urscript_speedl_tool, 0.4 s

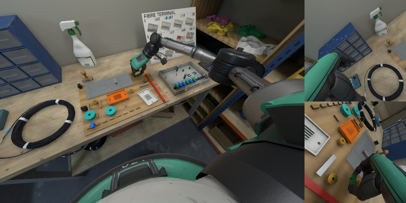R -81 422 499, -15 96 23, -85 -1 -53, 10, tips 15 30 124, 16 66 126, 6 44 65, -10 41 58, -21 40 52. L -463 64 133, 1 100 0, 45 0 -89, 96, tips 15 12 123, 21 -106 124, 4 -106 125, -13 -107 122, -28 -104 102. Base. Head -18 52. Camera 1366, 1 82 58, 100 -2 0

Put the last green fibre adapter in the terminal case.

speedl(in_tool([0.001, -0.014, -0.034, 0.01, 0.02, 0.07]), a=5) # right
rq_move(255) # right
set_thumb([0.000, 0.000, 0.000]) # right
set_index([0.000, 0.000, 0.000]) # right
set_middle([0.000, 0.003, -0.002]) # right
set_ring([0.000, 0.000, 0.000]) # right
set_little([-0.001, 0.003, -0.003]) # right
speedl(in_tool([0.000, 0.000, 0.000, 0.00, 0.00, 0.00]), a=5) # left
rq_move(0) # left
set_thumb([0.000, 0.000, 0.000]) # left
set_index([0.000, 0.000, 0.000]) # left
set_middle([0.000, 0.000, 0.000]) # left
set_ring([0.000, 0.000, 0.000]) # left
set_little([0.000, 0.000, 0.000]) # left
set_base([0.000, 0.000, 0.000])
set_head([0.00, 0.00])
